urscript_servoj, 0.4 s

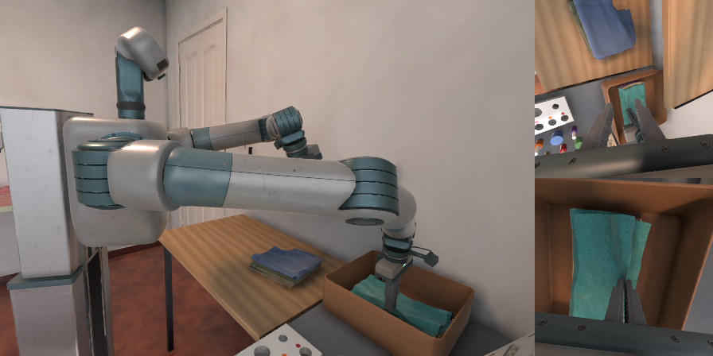R joints 92 22 -120 68 102 -53 -73, 767 -170 71, 14 11 -98, -89 -42 -18, 4. L joints 102 10 -85 112 79 -100 34, 561 -43 351, 43 5 -90, 82 39 41, 43. Torso joints 683. Base. Camera 225 -740 564, 25 95 -19, 97 -24 4
servoj([1.6001, 0.3915, -2.0989, 1.1880, 1.7813, -0.9245, -1.2702]) # right
rq_move(248) # right
servoj([1.7798, 0.1727, -1.4890, 1.9528, 1.3776, -1.7387, 0.5954]) # left
rq_move(170) # left
set_torso([0.683])
set_base([0.000, 0.000, 0.0000])

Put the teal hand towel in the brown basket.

servoj([1.6340, 0.4611, -2.1452, 1.3392, 1.6883, -0.7862, -1.1573]) # right
rq_move(246) # right
set_base([0.000, 0.000, -0.0003])
